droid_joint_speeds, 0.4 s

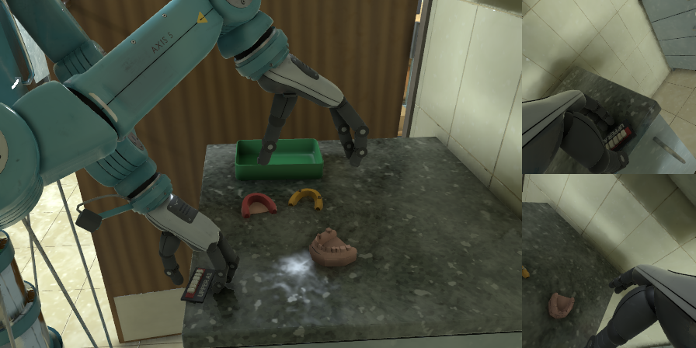R joints 49 14 -45 91 17 -88 43, 559 -96 209, 0 0 -100, 100 0 0, 96, tips 15 -12 123, 21 106 124, 4 106 125. L joints 34 -5 -76 73 -4 -69 65, 398 -111 14, 0 0 -100, -97 24 -1, 47, tips 15 -16 124, 21 -77 125, 4 -78 125. Torso joints 446. Camera 473 -595 461, 4 87 -49, 100 -5 -1

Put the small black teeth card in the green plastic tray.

[0.00, 0.00, 0.00, 0.00, 0.00, 0.00, 0.00, 0.00, 0.000, 0.000, 0.000, 0.000, 0.000, 0.000, 0.000, 0.000, 0.000, 0.00, 0.00, 0.00, 0.01, 0.00, 0.00, 0.00, 0.61, 0.000, -0.013, 0.002, 0.000, 0.011, 0.002, 0.000, 0.011, 0.002, 0.000]
